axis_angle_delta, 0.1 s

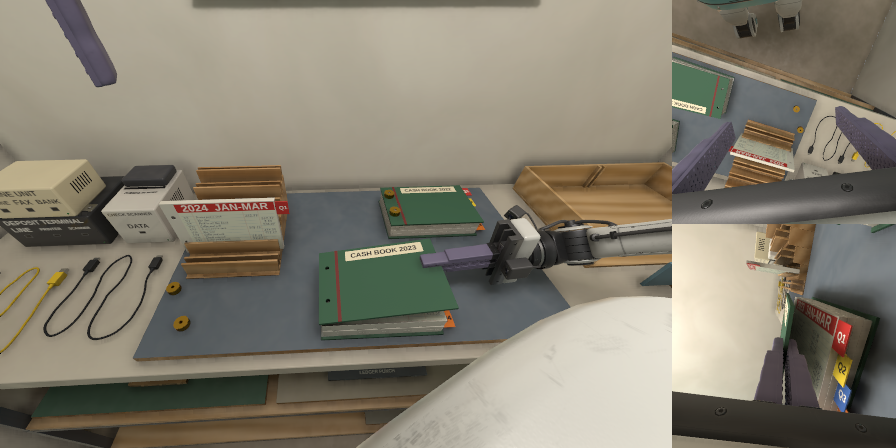R 320 -337 109, 45 88 -15, -7 -13 -99, 4. L 368 63 457, 0 0 -100, 0 100 0, 128. Base. Head -30 43. Camera 142 -41 493, 63 -36 -69, -50 -87 0

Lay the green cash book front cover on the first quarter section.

right position: 0.0 0.0 -0.8; rotation: 0.96 -0.21 -0.18 0.2; gripper: 0.0
left position: 0.0 0.0 0.0
head: 0.1 -0.1
